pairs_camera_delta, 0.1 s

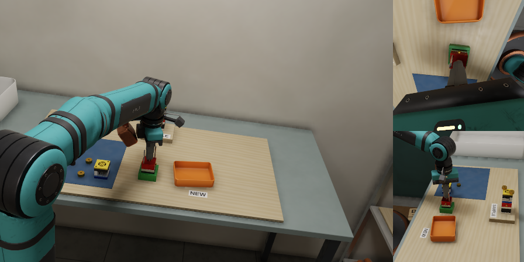R -150 77 1223, -13 83 54, 29 55 -78, 0. Camera 1652, 13 -84 -53

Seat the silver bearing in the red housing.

position x=-3 y=+15 z=+10 rotation rx=-0.3 ry=-0.1 rz=+0.1
